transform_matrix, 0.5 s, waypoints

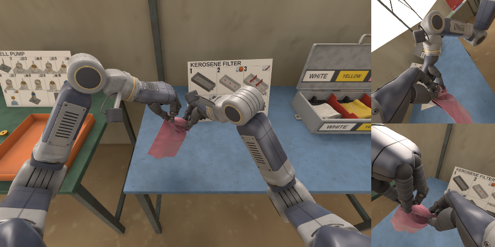R 510 -5 220, 2 45 -90, 99 12 8, 0, tips 14 35 125, 24 48 125, 2 48 126, -10 43 56, -22 42 51. L 476 45 281, 20 -20 -96, -27 93 -25, 0, tips 13 -40 126, 25 -49 125, 7 -53 126, -10 -43 56, -22 -42 51. Base. Head 0 45. Camera 115 0 616, 70 0 -71, 0 -100 0
right matrix: -0.141 0.990 0.024 0.510 0.888 0.116 0.445 -0.005 0.438 0.084 -0.895 0.220; gripper: 0.000; thumb: 0.014 0.035 0.125; index: 0.024 0.048 0.125; middle: 0.002 0.048 0.126; ring: -0.010 0.043 0.056; little: -0.022 0.042 0.051
left matrix: -0.941 -0.275 0.199 0.476 -0.313 0.929 -0.197 0.045 -0.130 -0.248 -0.960 0.281; gripper: 0.000; thumb: 0.013 -0.040 0.126; index: 0.025 -0.049 0.125; middle: 0.007 -0.053 0.126; ring: -0.010 -0.043 0.056; little: -0.022 -0.042 0.051
base: 0.000 0.000 0.000
head: -0.002 0.786

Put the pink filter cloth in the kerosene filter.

right matrix: -0.208 0.977 0.053 0.503 0.911 0.174 0.373 -0.017 0.355 0.126 -0.927 0.236; thumb: 0.017 0.060 0.116; index: 0.020 0.038 0.120; middle: 0.005 0.038 0.120; ring: -0.010 0.042 0.056; little: -0.021 0.041 0.051
left matrix: -0.933 -0.299 0.202 0.481 -0.337 0.922 -0.192 0.044 -0.129 -0.247 -0.960 0.283; thumb: 0.017 -0.062 0.117; index: 0.021 -0.039 0.121; middle: 0.006 -0.043 0.121; ring: -0.010 -0.042 0.056; little: -0.021 -0.042 0.051
